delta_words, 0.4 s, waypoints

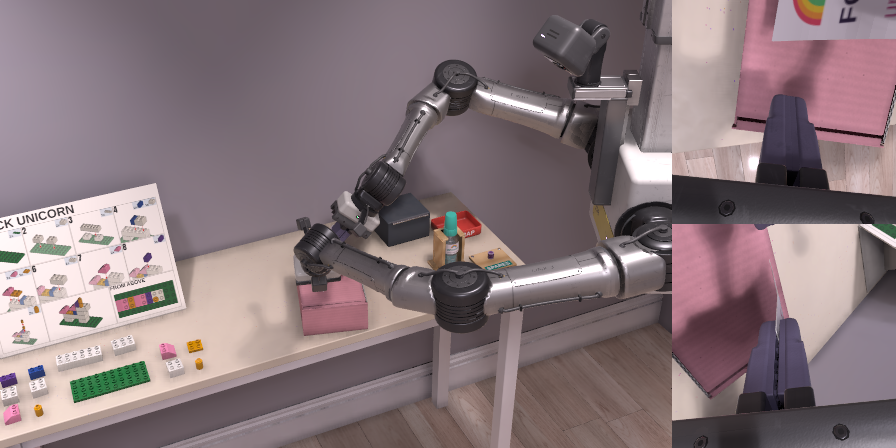R -46 1091 1607, -64 76 -5, -76 -64 -7, 0. L -85 1148 1525, -6 87 49, 99 0 12, 0. Base. Camera 1281, -2 55 84, 100 4 0

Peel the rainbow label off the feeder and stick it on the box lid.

R left 5 down 2 near 5 ccw 2 close 1 L right 0 open 1 B500500500
